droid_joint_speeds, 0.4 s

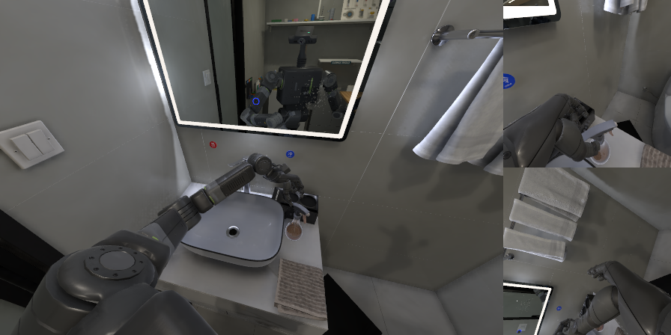R joints -6 32 45 121 93 -70 74, 386 -363 1126, 41 91 9, 85 -35 -39, 96, tips 15 -12 123, 21 106 124, 4 106 125, -13 107 122, -28 104 102. L joints 42 37 -32 86 70 -65 17, 551 177 933, -13 -48 -87, -96 26 0, 32, tips 15 -14 125, 15 -79 126, 6 -43 74, -9 -41 66, -21 -40 59. Torso joints 333. Base. Head 35 36. Camera 70 50 1440, 65 47 -60, 58 -82 -1

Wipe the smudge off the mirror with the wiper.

[0.00, 0.00, 0.00, 0.00, 0.00, 0.00, 0.00, 0.00, 0.000, 0.000, 0.000, 0.000, 0.000, 0.000, 0.000, 0.000, 0.000, 0.000, 0.000, 0.000, 0.000, 0.000, 0.000, -0.20, -0.35, 0.55, 0.00, -0.35, -0.38, -0.18, 0.67, 0.000, 0.000, 0.000, 0.000, 0.000, 0.000, 0.000, 0.000, 0.000, 0.000, 0.000, 0.000, 0.000, 0.000, 0.000, 0.000, 0.000, 0.000, 0.000, 0.00, 0.00]
